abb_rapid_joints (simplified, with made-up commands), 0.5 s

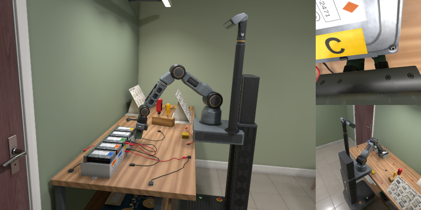R joints -15 48 99 -5 23 20, 546 122 49, 17 1 -98, 0 -100 -1, 20. Torso joints 548. Base. Camera 217 1671 598, 13 -97 -20, -99 -14 3
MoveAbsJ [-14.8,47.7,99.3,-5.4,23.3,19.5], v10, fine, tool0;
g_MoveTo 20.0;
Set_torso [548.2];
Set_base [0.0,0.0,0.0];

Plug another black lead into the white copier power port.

MoveAbsJ [-14.6,48.8,97.0,-5.2,24.2,19.3], v20, fine, tool0;
g_MoveTo 0.5;
Set_base [-0.1,0.0,0.0];
